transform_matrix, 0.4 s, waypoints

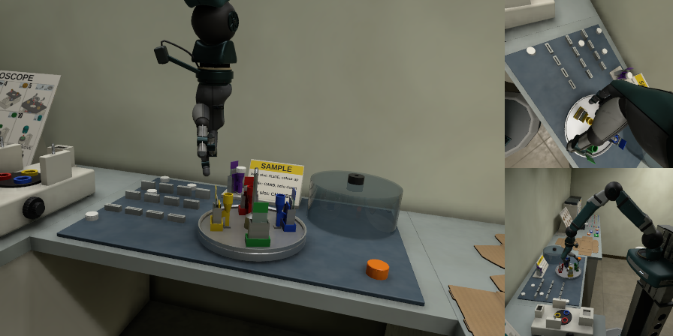R 446 -262 152, -55 1 -83, 83 -8 -55, 57, tips 15 -3 124, 15 96 127, 6 44 75. Base. Camera -186 -270 313, 96 -12 -26, -10 -99 7
matrix: 0.072 0.830 -0.553 0.446 0.997 -0.079 0.012 -0.262 -0.033 -0.553 -0.833 0.152; gripper: 0.057; thumb: 0.015 -0.003 0.124; index: 0.015 0.096 0.127; middle: 0.006 0.044 0.075
base: 0.000 0.000 0.000

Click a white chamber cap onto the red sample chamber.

matrix: 0.174 0.900 -0.399 0.472 0.983 -0.184 0.014 -0.175 -0.060 -0.394 -0.917 0.153; gripper: 0.032; thumb: 0.015 0.018 0.125; index: 0.015 0.081 0.126
